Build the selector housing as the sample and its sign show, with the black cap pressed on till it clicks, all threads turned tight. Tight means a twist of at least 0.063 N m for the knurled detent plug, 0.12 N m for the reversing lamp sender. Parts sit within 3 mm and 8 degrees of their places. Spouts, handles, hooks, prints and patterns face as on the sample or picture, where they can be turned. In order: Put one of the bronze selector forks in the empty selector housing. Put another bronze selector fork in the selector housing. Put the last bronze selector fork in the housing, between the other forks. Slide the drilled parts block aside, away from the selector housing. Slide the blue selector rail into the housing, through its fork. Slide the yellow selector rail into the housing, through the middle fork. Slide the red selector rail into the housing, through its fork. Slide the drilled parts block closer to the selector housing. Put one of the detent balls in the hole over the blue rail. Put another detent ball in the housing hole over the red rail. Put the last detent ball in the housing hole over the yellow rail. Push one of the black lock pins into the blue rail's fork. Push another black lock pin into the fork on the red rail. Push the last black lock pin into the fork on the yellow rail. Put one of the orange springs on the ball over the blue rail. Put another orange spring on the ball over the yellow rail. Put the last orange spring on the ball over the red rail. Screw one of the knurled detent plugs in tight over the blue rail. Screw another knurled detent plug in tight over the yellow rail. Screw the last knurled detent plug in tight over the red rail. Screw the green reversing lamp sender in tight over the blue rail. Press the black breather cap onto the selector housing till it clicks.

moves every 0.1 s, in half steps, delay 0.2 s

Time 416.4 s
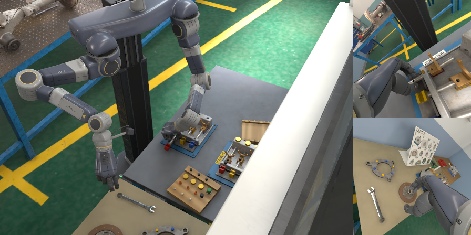C545 R440781448500600500517500401044t516517624i524576625m506576626r490541566l479539560e366710506 L494828541504600502587497450019t515472625i524438626m506438626r490457556l478459551e531785596

L476498458501504504500i500499500r500501505l500499504
L482498468501502504500l501501504
L488498481r500499503l501501504
L495498491r500500502
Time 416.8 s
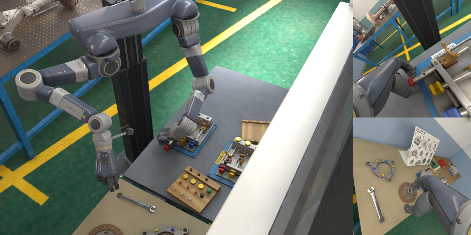C545 R440781447500600500517500401044t516517624i524576625m506576626r490541566l479539560e366710506 L489828532502600504586500448036t514479625i524427626m506428626r490461562l478460556e533780584

hold
hold
hold
L503502501505500509500
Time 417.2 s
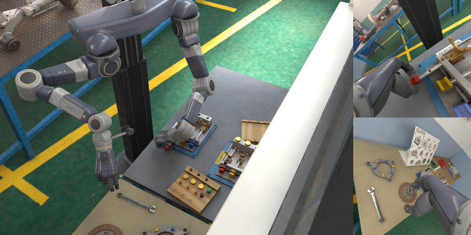C545 R440781448500600500517500401044t516517624i524576625m506576626r490541566l479539560e366710506 L487828529501600505585501448037t514479625i524428626m506428626r490460566l479461559e533779580

L504506500511498517500
L506506500514498520500
L507506502512498519500
L503504503507498512500
